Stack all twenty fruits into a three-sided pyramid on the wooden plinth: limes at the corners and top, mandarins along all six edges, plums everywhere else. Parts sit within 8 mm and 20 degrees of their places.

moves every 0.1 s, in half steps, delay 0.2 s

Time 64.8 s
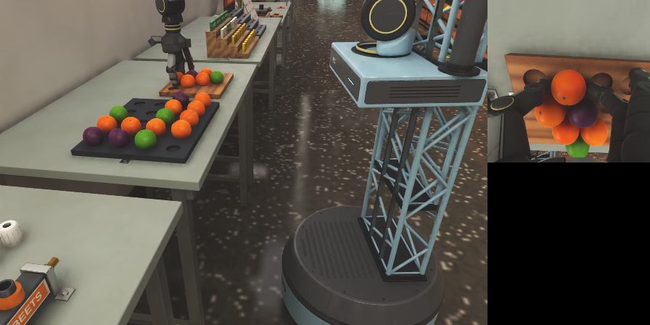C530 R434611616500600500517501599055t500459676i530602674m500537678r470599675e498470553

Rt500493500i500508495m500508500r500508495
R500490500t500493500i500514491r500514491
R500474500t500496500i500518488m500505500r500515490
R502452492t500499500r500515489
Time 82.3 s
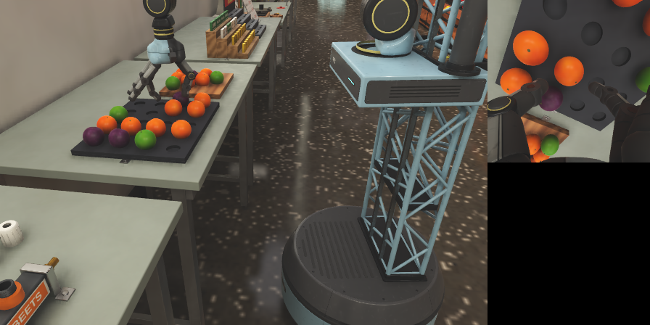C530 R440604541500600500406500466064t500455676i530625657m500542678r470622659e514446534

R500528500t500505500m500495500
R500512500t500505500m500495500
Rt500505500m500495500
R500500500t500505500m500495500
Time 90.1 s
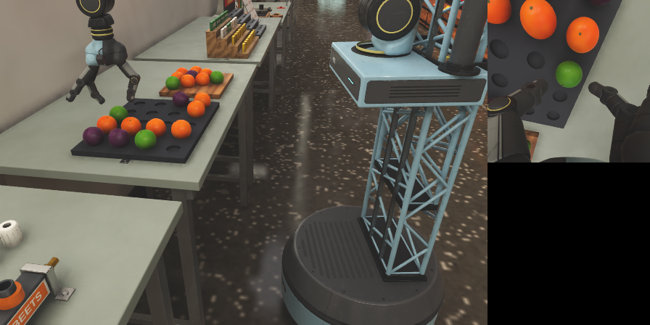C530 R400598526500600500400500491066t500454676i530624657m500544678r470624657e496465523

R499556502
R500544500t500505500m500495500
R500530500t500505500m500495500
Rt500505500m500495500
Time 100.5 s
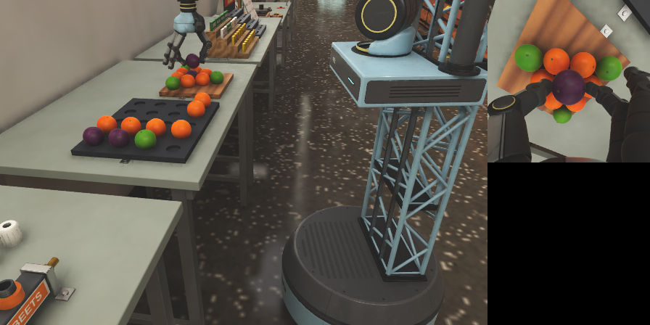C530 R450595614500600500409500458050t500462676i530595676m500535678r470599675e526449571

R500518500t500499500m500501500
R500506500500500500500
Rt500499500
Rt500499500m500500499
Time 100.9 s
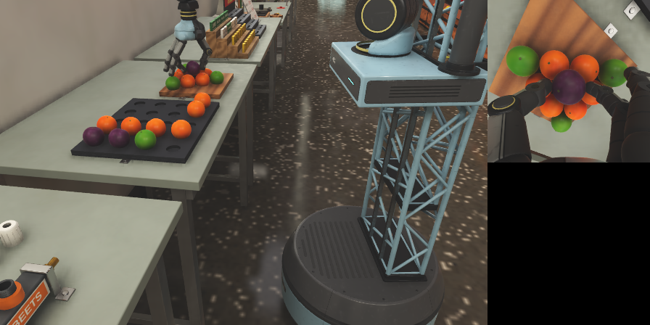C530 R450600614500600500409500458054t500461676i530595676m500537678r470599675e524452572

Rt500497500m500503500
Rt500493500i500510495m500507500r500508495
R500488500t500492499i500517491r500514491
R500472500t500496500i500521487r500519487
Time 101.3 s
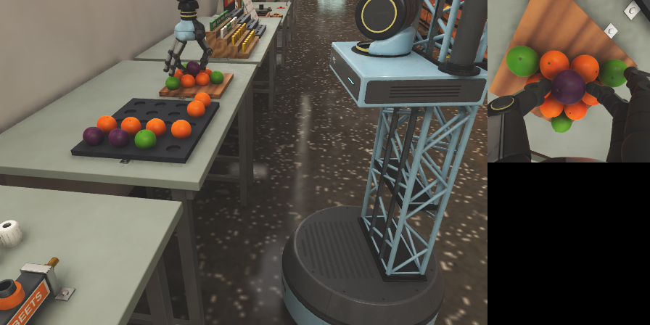C530 R450600614500600500409500458059t500457676i530597676m500540678r470600674e524452572

R495450488i500518487r500515489
R486436467i500512490r500512491
R471442435i500508493r500507494
R457458405
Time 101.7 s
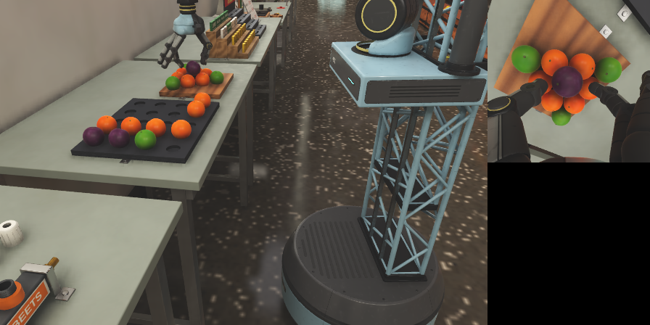C530 R449591611500600500409500458068t500453676i530620661m500544678r470620661e527447569

R450482385500498500500r500501499
R446494379r500505496
R448504380498496499500r500505496
R447508382
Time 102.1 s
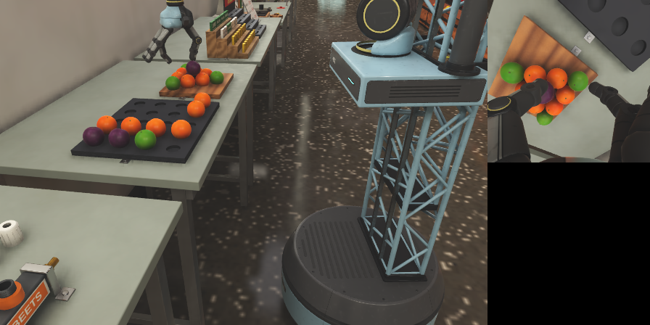C530 R439585589499600500410500457068t500453676i530624657m500544678r470622659e524444557

R447510382500498500500
R445508381500498500500
R445506381
R447508382500496500500
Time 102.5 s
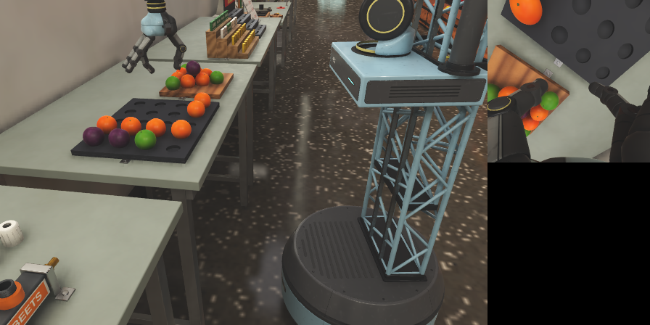C530 R428587565500600500411500455068t500453676i530624657m500544678r470623658e517446546

R447510382
R446510379
R445508381499498502500
R447508382499496502500
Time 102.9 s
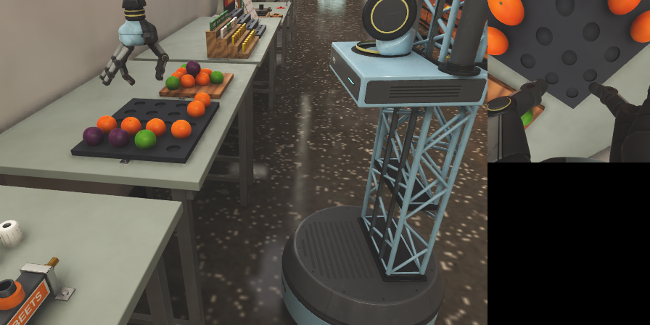C530 R418588543500600500411501454068t500453676i530624657m500544678r470623658e511449538

R447508382
R447510382500496500500
R447510382
R449512383
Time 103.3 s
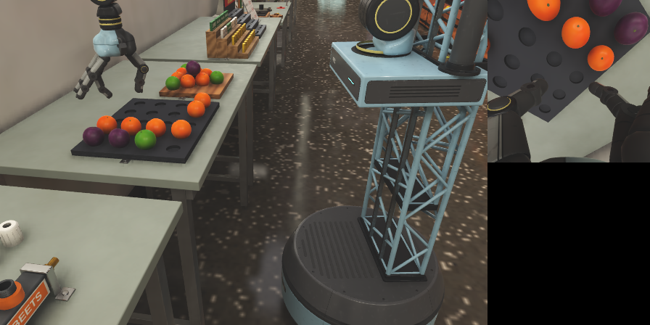C530 R406591516500600500412501452068t500453676i530624657m500544678r470623658e502458523

R453516392499498502500
R459520406
R468524433499498502500
R481524458499498502500
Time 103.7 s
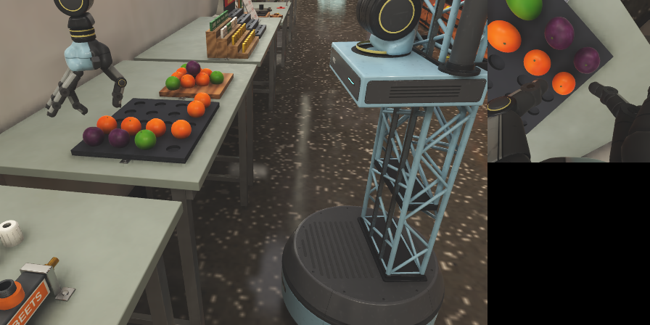C530 R396594493501600501413501451068t500453676i530624657m500544678r470623658e495468512

R491518479
R497508494
hold
hold
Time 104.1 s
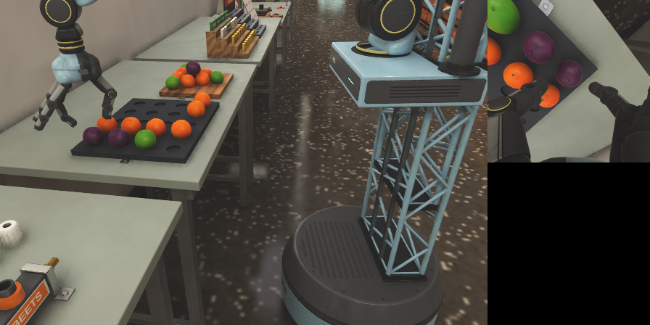C530 R393597487500600500413500450068t500453676i530624657m500544678r470623658e492472508

hold
hold
R500520500
R500540500t500502500m500498500
R500556500t500505500m500495500
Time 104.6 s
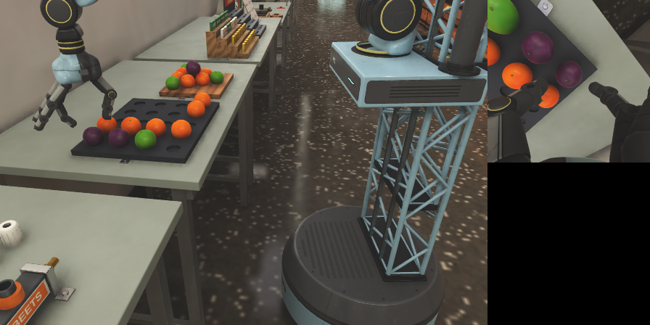C530 R393598488500600500414500450068t500453676i530624657m500544678r470623658e492472508

R500554500t500505500
R500544500t500505500m500495500
R500530500t500505500m500495500
R500514500t500505500m500495500
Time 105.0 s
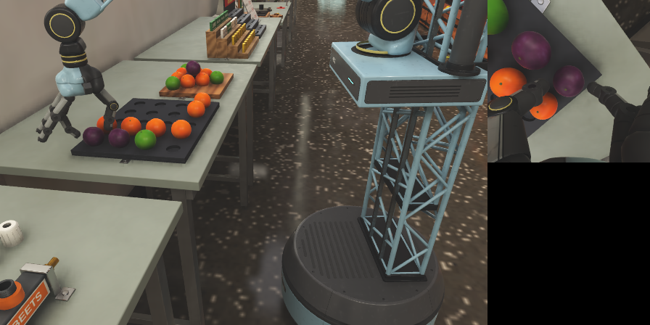C530 R393608488500600500414500450060t500457676i530624657m500540678r470623658e488478508

Rt500501500m500499500
Rt500503499i500499501m500495499r500501499
Rt500506498i500494505m500490498r500497502
R500496500t500508498i500493506m500487497r500493506
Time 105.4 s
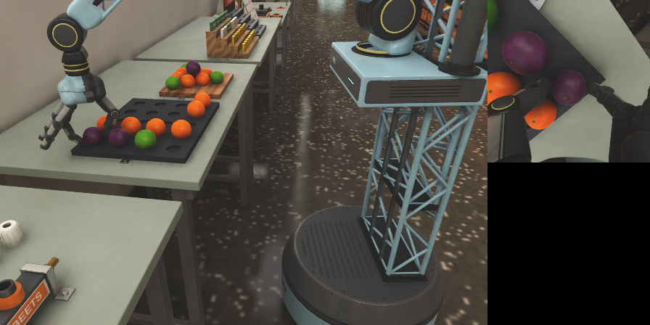C530 R393611487500600500414500450055t500460676i530624657m500538678r470623659e488479508

R500482500i500492506r500491507
R501460503t500508499i500492506m500487498r500493505
R508436515i500492506m500488498r500494504
R515420535i500492505r500494504
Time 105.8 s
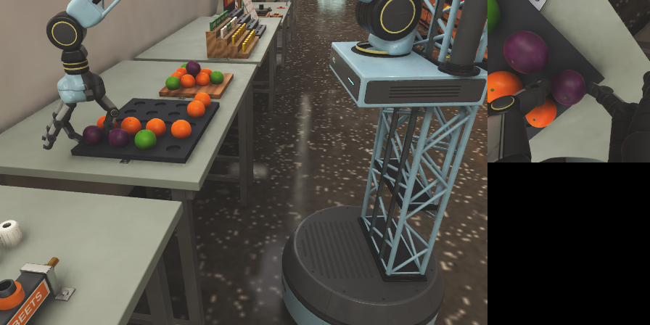C530 R393608488500600500414500450051t500461676i530615665m500536678r470613667e489477508

R529422570i500492505r500493504
R540436600i500492505r500494504
R550456619499502497500i500492505r500495503
R552470625i500492504r500496502
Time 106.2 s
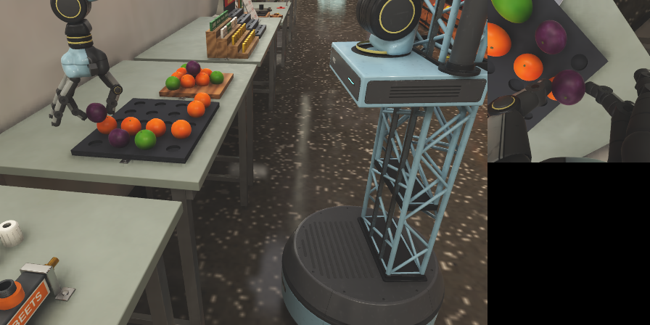C530 R398593500499600500414499450051t500462676i530605671m500535678r470605672e497464515

R553480626501502498500
R553484626500502500500
R553486626500502500500i500497501r500497501
R553486627501502498500
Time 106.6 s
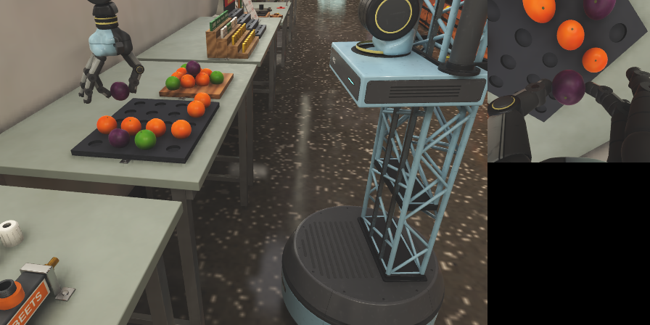C530 R409588526499600500413499451050t500462676i530597675m500535678r470601674e505454529

R551486626501504498500i500498501r500496502
R551484626r500496502
R553486626
R553486626501502498500
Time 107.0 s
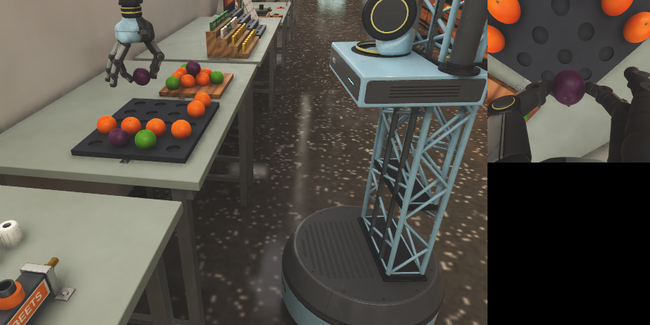C530 R420585552500600500412499453050t500462676i530595676m500535678r470597676e513448541

R553486626501504498500
R553486626
R553484627500502500500
R553484627500502500500
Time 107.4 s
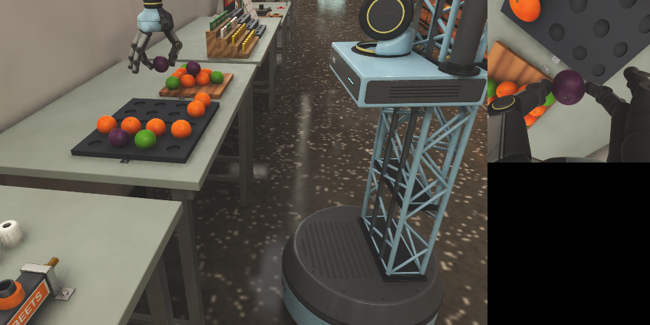C530 R430583575500600500411500454050t500462676i530595676m500535678r470595676e519445549

R553486626501504498500
R553488626
R552494625
R553504623502502501500
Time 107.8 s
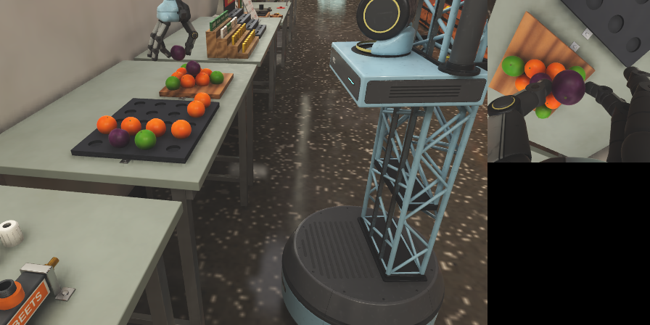C530 R442580604500600500410500456050t500462676i530595676m500535678r470595676e527444563

R545522608
R536538587500502500500
R522546552
R509542525
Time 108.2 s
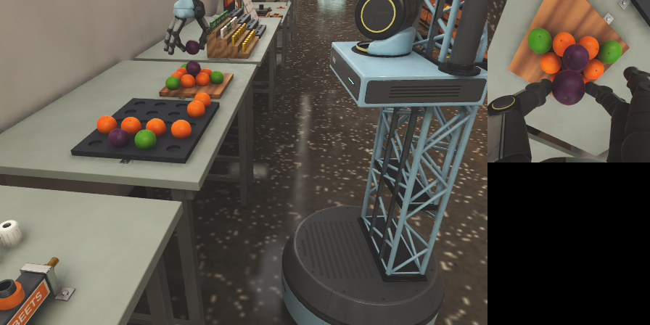C530 R452584626500600499410500457050t500462676i530595676m500535678r470595676e531448574

R502522505
hold
R500498500502502501500
hold
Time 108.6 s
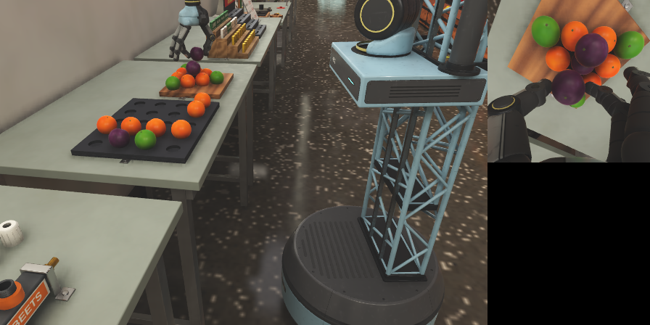C530 R453590629500600499410500457050t500462676i530595676m500535678r470595676e529451577

R501500498
R501502498
R501516498
R500530496
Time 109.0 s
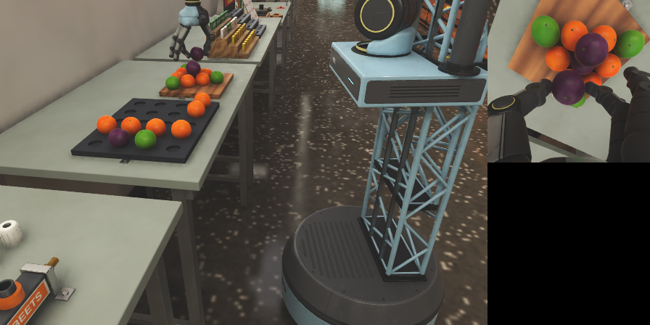C530 R453590629500600500409500458050t500462676i530595676m500535678r470595676e529451577

R498542495
R498540495t500506499m500491498
R500530496t500502500m500497500
R501518498t500499500m500501500
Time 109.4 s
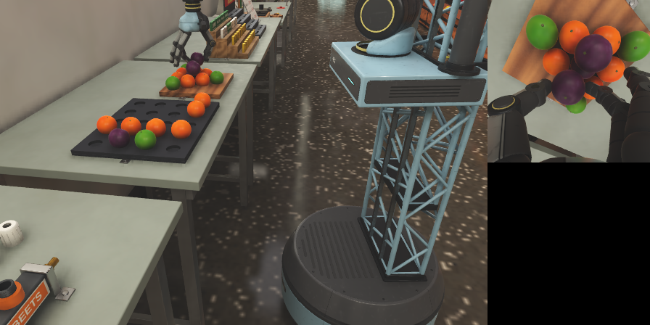C530 R453596629500600500409500458050t500462676i530595676m500535678r470595676e527453578

R501506498
Rt500499500
Rt500499500m500500499
Rt500497500m500502500
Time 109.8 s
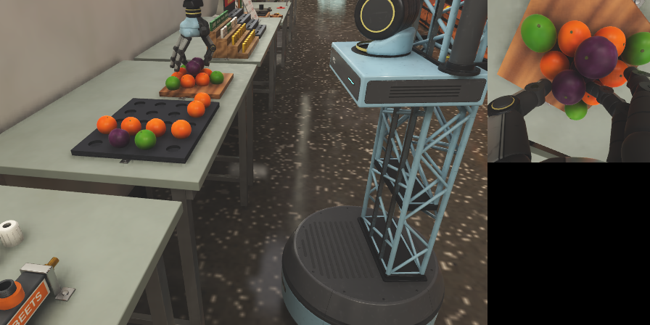C530 R453600628500600500409500458054t500460676i530595676m500538678r470595676e526455579

Rt500493500i500510495m500507500r500510495
R500490500i500517491m500508500r500517491
R500474500t500496500i500519488m500505500r500522486
R497456485i500516489m500501500r500518487
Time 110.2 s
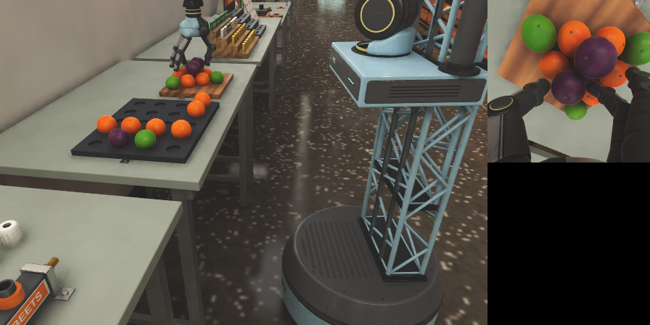C530 R453599628500600500409500458065t500455676i530603672m500543678r470604672e526455579

R491444461500498500500i500514490
R479450428r500507494
R471462401500496500500i500505496r500504496
R467482383i500502498r500503497
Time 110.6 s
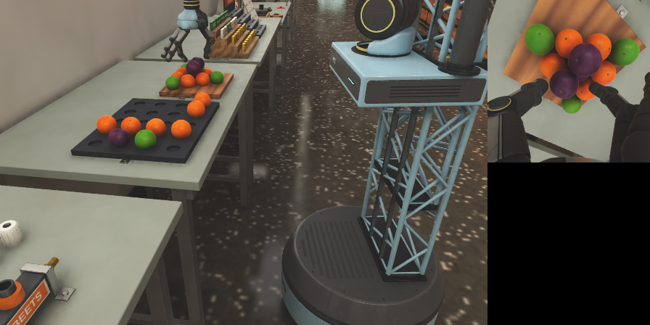C530 R451589621499600500410499457067t500454676i530622659m500544678r470621660e528448572

R466492376498496499500
R464500375498494499500
R466502376500492500500
R466502376500494500500
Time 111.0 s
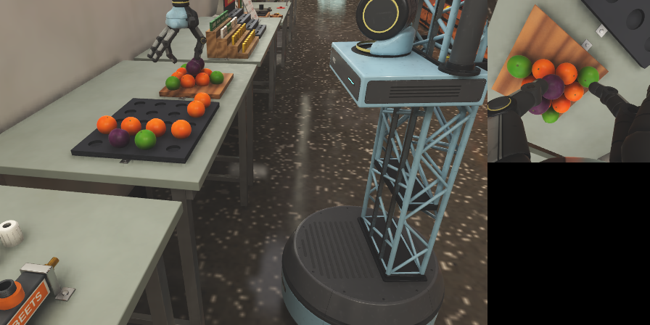C530 R444587596500600500411500454067t500454676i530624657m500544678r470624657e526444561

R466502376500494500500
R464504375498494499500
R464504375498492499500
R464502375500492500500
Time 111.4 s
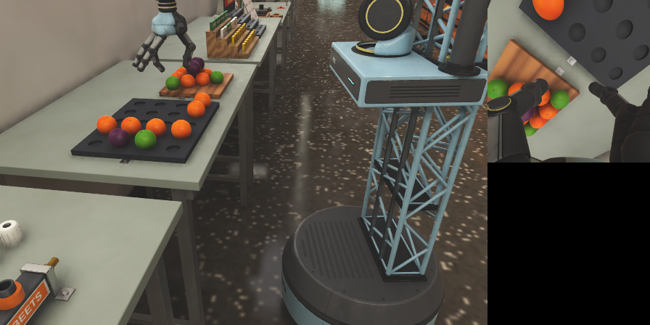C530 R437588570500600500413500450067t500454676i530624657m500544678r470624657e522443549

R466502376500492500500
R466502376500492500500
R465504378500492500500
R466504376499494502500
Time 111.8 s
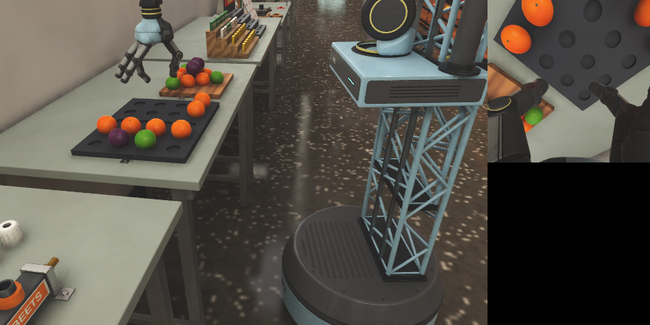C530 R430588548500600500416500446067t500454676i530624657m500544678r470624657e518443540

R467504374497494501500
R466504376497492501500
R465504378500492500500
R465506378500494500500
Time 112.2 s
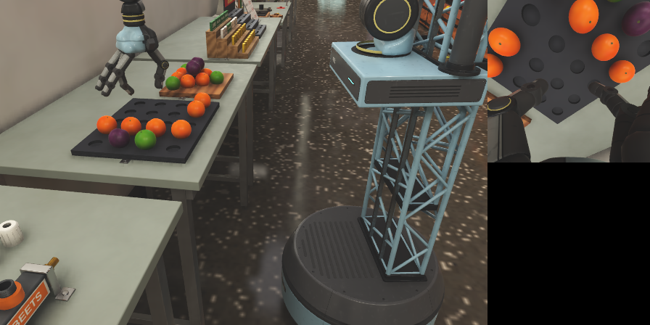C530 R422589519500600500419500441067t500454676i530624657m500544678r470624657e512447526

R468510377500494500500
R470518389499494502500
R474526405499494502500
R482530432
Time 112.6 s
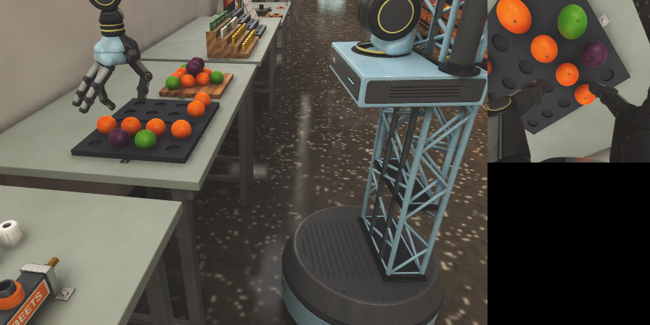C530 R415591494500600500422501438067t500454676i530624657m500544678r470624657e506453514

R488532459499496502500
R496524482
hold
R500502500
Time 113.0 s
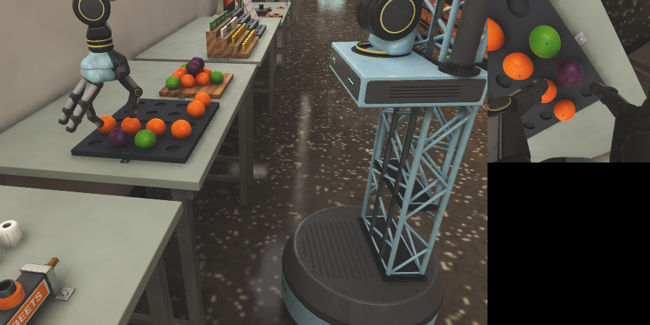C530 R412597484500600500424500436067t500454676i530624657m500544678r470624657e502458509

hold
hold
R500512500
R500532500t500501500
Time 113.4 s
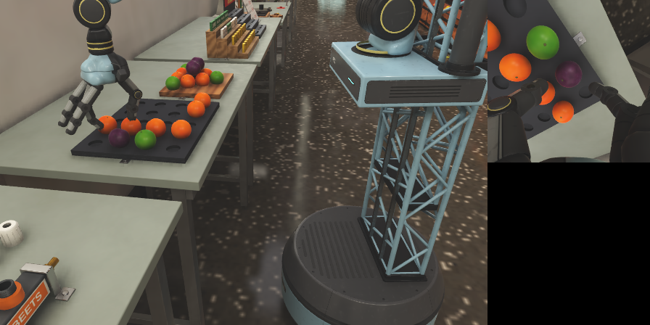C530 R412598484500600500424500436067t500454676i530624657m500544678r470624657e502458509

R500550500t500504500m500496500
R499556502t500505500m500495500
R500548500500500500500t500505500m500495500
R500536500t500505500m500495500
